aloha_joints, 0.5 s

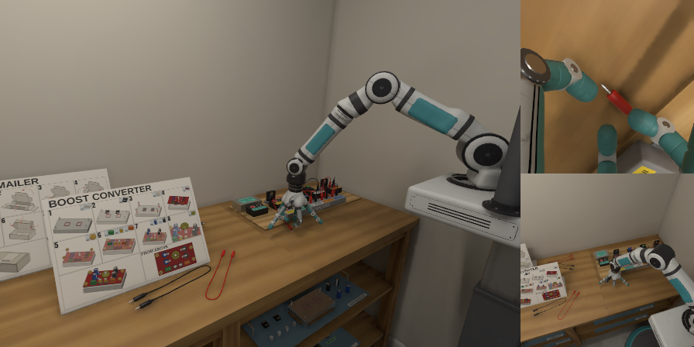R joints -28 54 90 0 36 49, 569 276 38, 0 0 -100, 93 -36 0, 36, tips 0 -26 133, 113 -37 129, 16 21 133, -15 21 133, -112 -36 130. Torso joints 814. Base. Camera -198 1065 570, 75 -59 -28, -61 -79 4
[-0.495, 0.947, 1.569, 0.000, 0.628, 0.858, 0.23, 0.000, -0.026, 0.133, 0.113, -0.037, 0.129, 0.016, 0.021, 0.133, -0.015, 0.021, 0.133, -0.112, -0.036, 0.130, 0.814, 0.000, 0.000, 0.000]

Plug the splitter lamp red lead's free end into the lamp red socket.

[-0.492, 1.002, 1.553, 0.001, 0.586, 0.723, 0.23, 0.000, -0.026, 0.133, 0.113, -0.037, 0.129, 0.016, 0.022, 0.133, -0.016, 0.021, 0.133, -0.113, -0.037, 0.129, 0.814, 0.000, 0.000, 0.000]
